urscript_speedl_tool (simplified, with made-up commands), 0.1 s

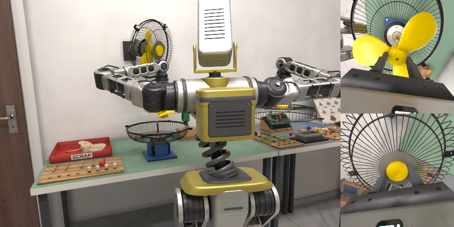R 568 170 1207, 0 100 0, -81 0 58, 54. L -43 162 1200, 0 100 -1, -21 0 98, 51. Base. Camera 407, -1 16 99, 100 4 0

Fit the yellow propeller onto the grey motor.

right: speedl(in_tool([0.000, 0.000, 0.000, 0.00, 0.00, 0.00]), a=5)
right: rq_move(153)
left: speedl(in_tool([0.043, -0.008, 0.011, 0.00, 0.00, 0.00]), a=5)
left: rq_move(159)
set_base([0.000, 0.000, 0.00])
